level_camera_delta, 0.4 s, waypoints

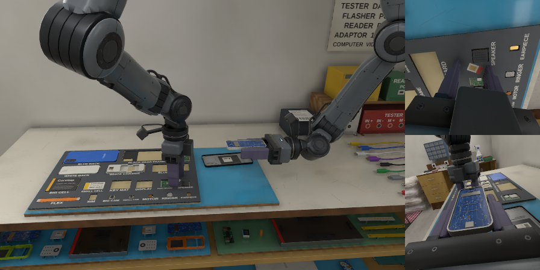R 121 400 810, -100 -1 -10, -10 0 100, 49. L -66 470 769, 0 100 0, -20 0 -98, 42. Base. Camera 499, 1 40 91, 100 -1 0

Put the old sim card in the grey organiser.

R500500500500500500486 L495501522500466500499
